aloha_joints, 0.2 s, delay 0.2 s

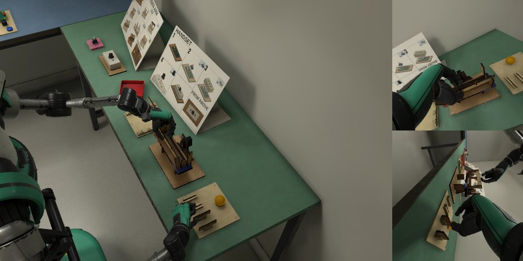R joints 8 50 -8 93 103 -47 -116, 535 -297 64, 74 10 -66, 1 99 16, 7, tips 15 31 124, 15 63 125, 7 43 74, -10 40 66, -21 39 60. L joints 54 15 -46 93 27 -84 55, 571 -9 177, 2 -25 -97, -100 -3 -2, 14, tips 15 -32 124, 24 -62 126, 6 -61 126, -10 -41 65, -21 -40 58. Torso joints 326. Base. Camera 183 -857 1266, 35 56 -75, 87 -49 4
[0.951, 0.260, -0.801, 1.625, 0.465, -1.466, 0.956, 0.15, 0.015, -0.032, 0.124, 0.024, -0.062, 0.126, 0.006, -0.061, 0.126, -0.010, -0.041, 0.065, -0.021, -0.040, 0.058, 0.139, 0.878, -0.145, 1.630, 1.799, -0.822, -2.032, 0.08, 0.015, 0.031, 0.124, 0.015, 0.063, 0.125, 0.007, 0.043, 0.074, -0.010, 0.040, 0.066, -0.021, 0.039, 0.060, 0.326, 0.000, 0.000, 0.000]

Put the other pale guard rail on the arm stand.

[0.930, 0.401, -0.688, 1.660, 0.587, -1.449, 0.821, 0.15, 0.015, -0.032, 0.124, 0.024, -0.062, 0.126, 0.006, -0.061, 0.126, -0.010, -0.041, 0.066, -0.022, -0.040, 0.059, 0.139, 0.878, -0.145, 1.629, 1.799, -0.822, -2.032, 0.08, 0.015, 0.031, 0.124, 0.015, 0.063, 0.125, 0.006, 0.043, 0.073, -0.010, 0.040, 0.066, -0.021, 0.039, 0.060, 0.326, 0.000, 0.000, 0.000]
